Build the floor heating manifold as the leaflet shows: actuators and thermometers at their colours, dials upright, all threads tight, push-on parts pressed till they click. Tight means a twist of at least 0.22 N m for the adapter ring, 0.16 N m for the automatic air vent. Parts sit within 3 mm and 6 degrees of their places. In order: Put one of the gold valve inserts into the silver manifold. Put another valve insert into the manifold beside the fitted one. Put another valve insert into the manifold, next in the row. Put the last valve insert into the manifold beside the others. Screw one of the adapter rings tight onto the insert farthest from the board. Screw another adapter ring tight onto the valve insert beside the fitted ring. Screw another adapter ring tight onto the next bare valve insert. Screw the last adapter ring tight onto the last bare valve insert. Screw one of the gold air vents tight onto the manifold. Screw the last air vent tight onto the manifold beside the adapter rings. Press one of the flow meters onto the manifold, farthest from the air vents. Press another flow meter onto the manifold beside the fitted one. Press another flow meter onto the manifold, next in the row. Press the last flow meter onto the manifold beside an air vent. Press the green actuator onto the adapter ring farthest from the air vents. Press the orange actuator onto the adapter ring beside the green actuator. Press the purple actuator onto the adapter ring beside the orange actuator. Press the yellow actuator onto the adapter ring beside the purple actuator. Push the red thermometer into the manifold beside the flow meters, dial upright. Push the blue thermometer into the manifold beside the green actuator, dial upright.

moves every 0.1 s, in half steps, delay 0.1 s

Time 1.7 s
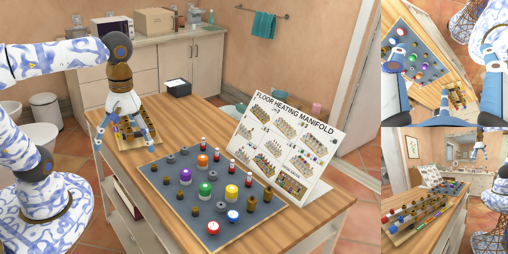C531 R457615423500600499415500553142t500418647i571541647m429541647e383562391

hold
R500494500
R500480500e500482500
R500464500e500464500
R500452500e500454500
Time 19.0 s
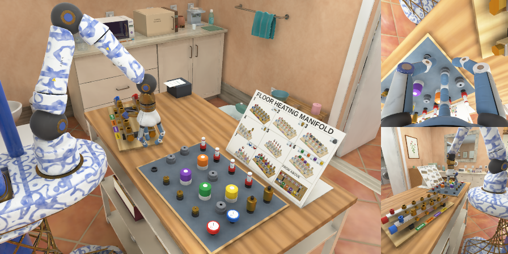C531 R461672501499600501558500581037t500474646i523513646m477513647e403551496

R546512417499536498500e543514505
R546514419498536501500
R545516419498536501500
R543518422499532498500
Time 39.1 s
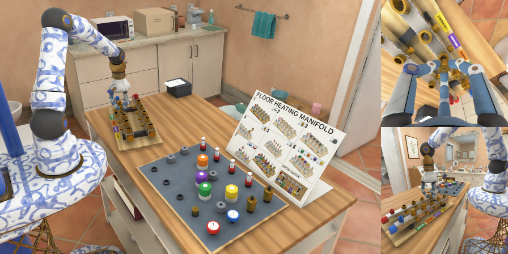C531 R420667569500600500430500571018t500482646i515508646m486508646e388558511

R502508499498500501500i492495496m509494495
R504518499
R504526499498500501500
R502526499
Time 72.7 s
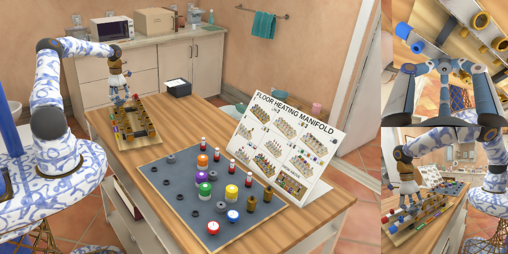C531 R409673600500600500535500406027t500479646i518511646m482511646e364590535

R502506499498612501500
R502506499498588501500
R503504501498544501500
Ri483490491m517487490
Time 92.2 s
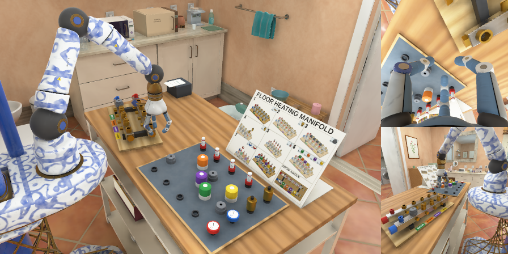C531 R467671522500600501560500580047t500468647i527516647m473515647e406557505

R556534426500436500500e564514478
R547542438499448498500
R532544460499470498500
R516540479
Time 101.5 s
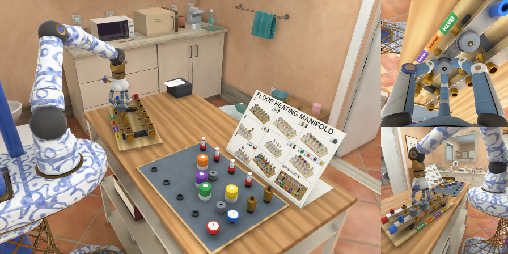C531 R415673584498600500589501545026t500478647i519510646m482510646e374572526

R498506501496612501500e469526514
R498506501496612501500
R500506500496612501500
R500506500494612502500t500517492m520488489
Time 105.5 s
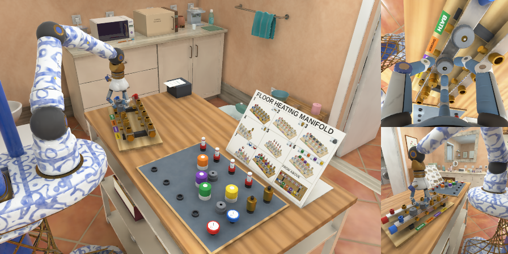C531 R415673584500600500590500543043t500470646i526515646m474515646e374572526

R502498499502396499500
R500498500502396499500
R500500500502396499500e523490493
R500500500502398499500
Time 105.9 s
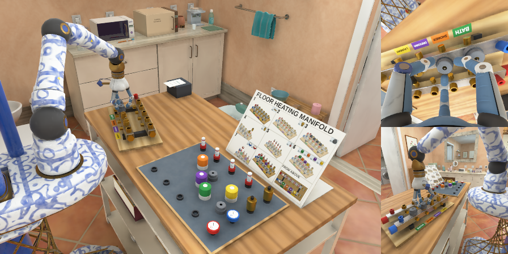C531 R415672584500600500535500594043t500470646i526515646m474515646e380569524

R500498500502396499500
R500498500502396499500
R500500500502396499500e523494493
R499502498502398499500t500504500i496498500m504498500
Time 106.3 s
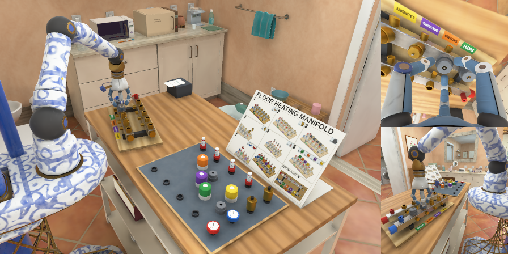C531 R415672584500600500460500592043t500470646i526515646m474515646e386567522

R499504498500396500500
R500502500500420500500t500504500i496498500m504498500
R501500502502460499500t500504500i496498500m504498500
Rt500504500i496498500m504498500
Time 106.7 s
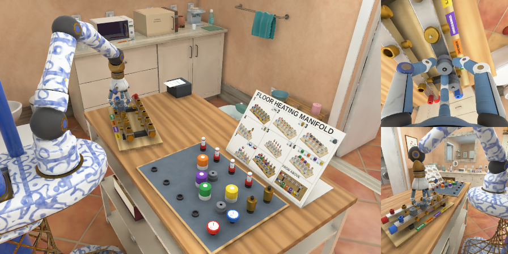C531 R415673584500600500410500544036t500474646i522513646m478513646e391566521

R499500498500500500500t500504500i496498500m504497500
Rt500504500i499499500m504497500
R500500500t500502499i496497498m504497498
R500500500500526500500t500508496i489493494m512493494
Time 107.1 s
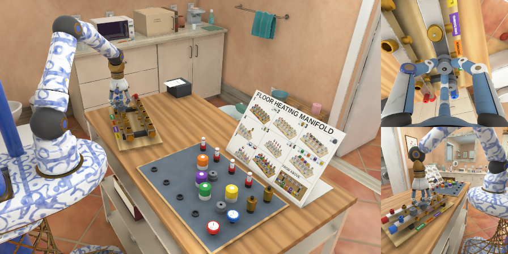C531 R415673584500600500408500540029t500477647i520512647m481511647e391566520

R500502500498568501500t500513494i482489491m518490490
R500502500498600501500i482491491m517490491e469508509
R500500500498610501500t500513494i482491491m517489490
R499502498498612501500t500515493i480490489m518488489
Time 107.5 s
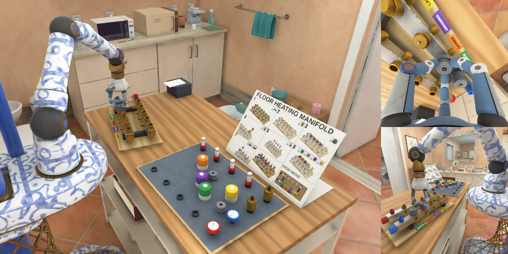C531 R415673585500600500441500581027t500478646i519510646m482511646e388567522

R501502497498612501500
R501502497498612501500i481490490e465512509
R499502498497612499500
R499502498497610499500
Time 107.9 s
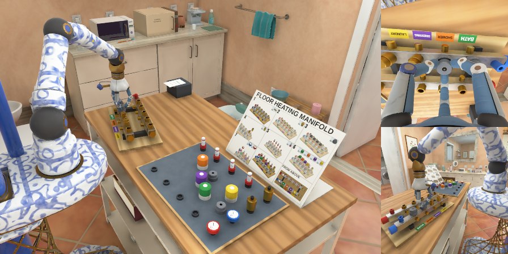C531 R415673585500600500520500598027t500478646i518511646m482511646e381568523

R500502500498610501500
R502502499498612501500e470518511
R499502498498612501500
R499504498498612501500
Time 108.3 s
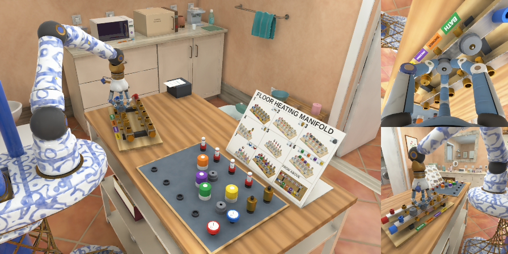C531 R415673585501600500585500552027t500478646i518511646m482510646e375571525

R500504500498610501500e468522512
R500504500498612501500
R500504500498612501500
R502504499498612501500e472524511
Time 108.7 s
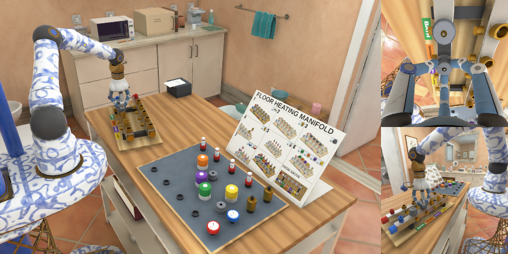C531 R415673584500600500596499473027t500478646i518511646m481510646e368576528

R500504500498610501500m520490489
R500504500498610501500
R502504499500612500500e474528510
R502504499500612500500
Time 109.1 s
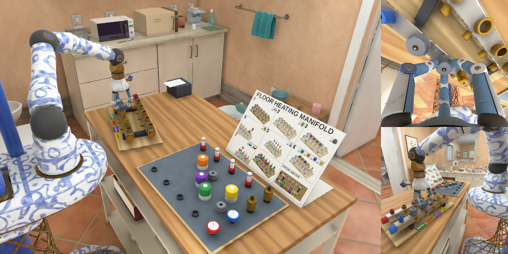C531 R415673584500600500546500411027t500478646i518511646m481510646e363580530

R502506499498612501500
R502506499498610501500e481532511
R502506499498610501500
R502506499498588501500
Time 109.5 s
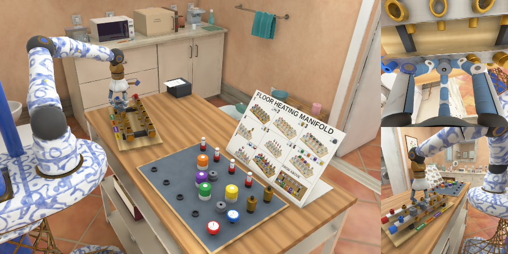C531 R415673584500600500466500406027t500479646i518511646m481510646e358586532

R502506499500544500500
hold
hold
Rt500511496i487492494m516493493
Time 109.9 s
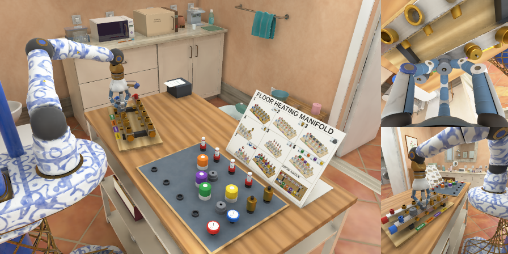C531 R415673584500600500440501420026t500479646i518511646m481510646e356589532

R502504499t500504499i495497498m506497498
Rt500499500i501500500m499500500
Rt500499500i501501500m499500500
Rt500498500i502501500m499501500
Rt500498500i502501500m498501500
Rt500495500i505502500m496502500
R502502499t500494500i506502500m495503500
Rm495504500
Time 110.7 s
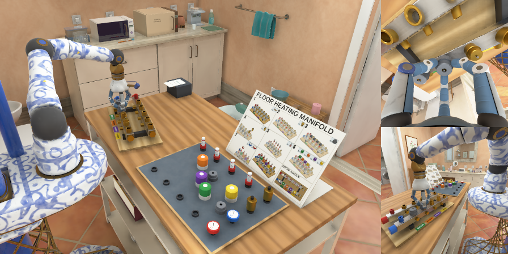C531 R415673584500600500440500420034t500475646i521513646m478512646e356589532

Ri503501501m498502501
hold
Rt500500501
R500498500500492500500
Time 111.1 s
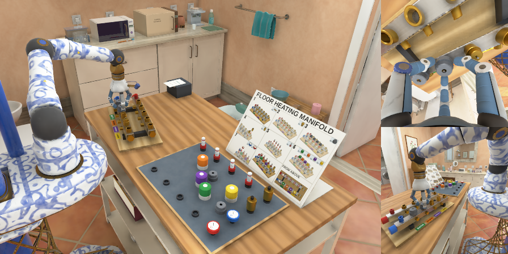C531 R415674584500600500440500420044t500470646i526515646m474515647e356589532

R500496500500454500500e506492498
R500496500500414500500
R500496500502394499500
R500496500502388499500e518472491
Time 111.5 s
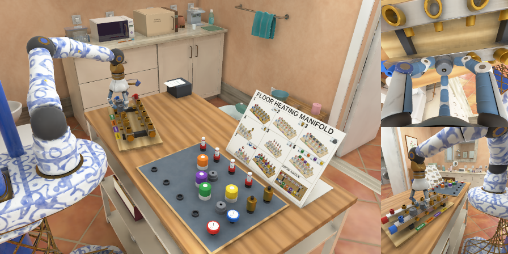C531 R415673585500600500479500402044t500470647i526515647m474515647e358587532

R499496498502388499500
R500498500500388500500
R500498500501388502500e524476491
R500498500503388501500
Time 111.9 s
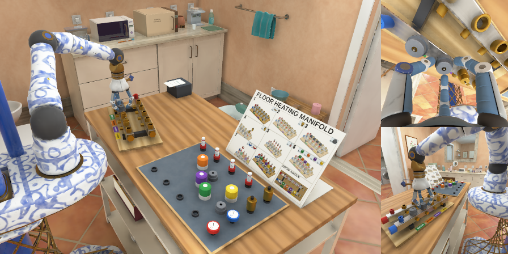C531 R415673584500600500558499418043t500470647i526515647m474515647e362581530

R499498498502390499500
R500498500502390499500
R500498500502388499500e526480490
R500498500502388499500
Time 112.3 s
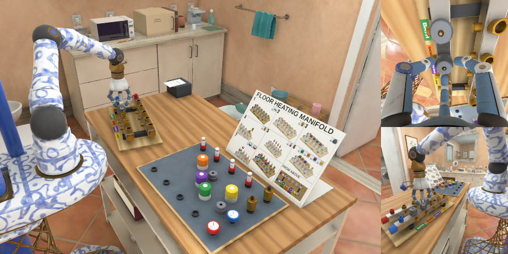C531 R415673584500600500599500486043t500470647i526515647m474515647e368575527

R500498500500388500500
R500498500501388502500
R500500500501388502500e527484492
R500498500502390499500
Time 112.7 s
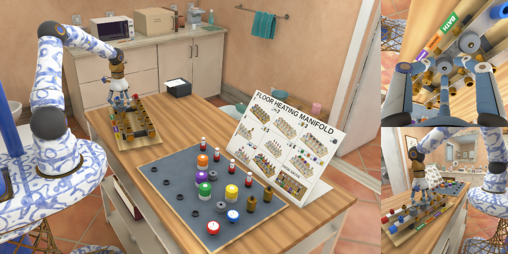C531 R415673584500600500577500564043t500470647i526515647m474515647e375571525

R498498501502390499500
R500498500502388499500
R502500499500388500500
R500500500500388500500e527492492
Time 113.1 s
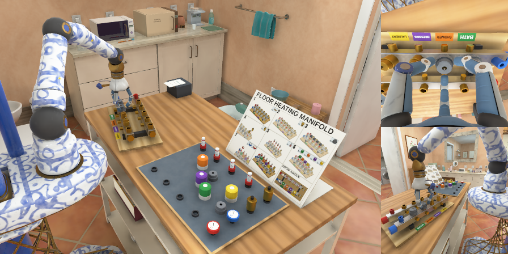C531 R415673584501600500505500600043t500470647i526515647m474515647e381568523

R500500500502390499500
R500500500502390499500t500504500i497499500m503498500
R500502500500388500500t500506500i496498500m505497500
R500502500500396500500t500506500i496498500m505497500e525498497
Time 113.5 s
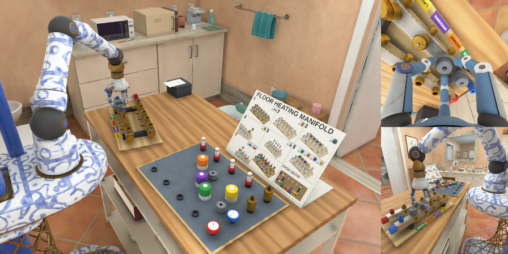C531 R415673584501600500430500571041t500472647i525514647m475514647e387566521

R500502500501434502500t500506500i496497500m505497500
Rt500506500i496497500m505497500
Rt500501500i496497500m505497500
Rt500502499i498499499m503498499
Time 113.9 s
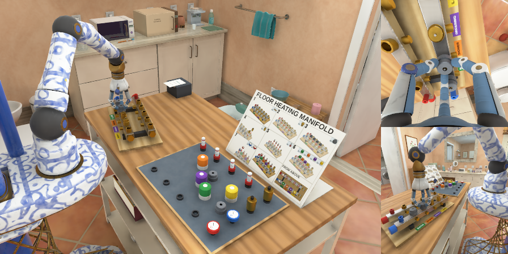C531 R415673584500600500408500539030t500478648i521512647m480511648e391566521

Rt500508496i491495496m510494495
R500502500500508500500t500515493i484491491m517491490
R500502500500546500500t500516493i483490491m518490490
R499500498500586500500t500516493i482490491m518489490
R499500498498606501500t500517492i480490489m519487489
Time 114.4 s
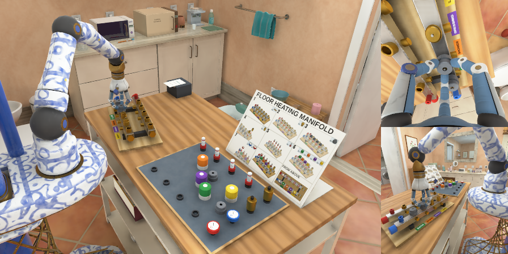C531 R415674585500600500414500551027t500479646i520510646m483511646e390566521

R499502498498612501500e466510511
R498502501498612501500
R498502501498612501500m518486489
R498502501498610501500
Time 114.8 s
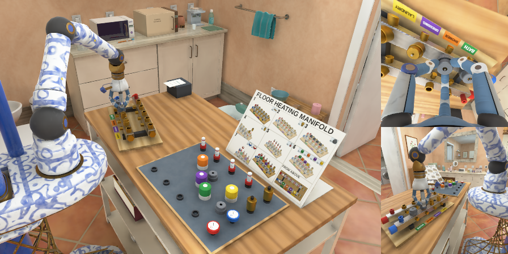C531 R415674584500600500478500597026t500479646i520510646m483511646e383568523

R498502501498610501500i479491490e466516511
R500502500498612501500
R500504500498612501500
R500504500498610501500
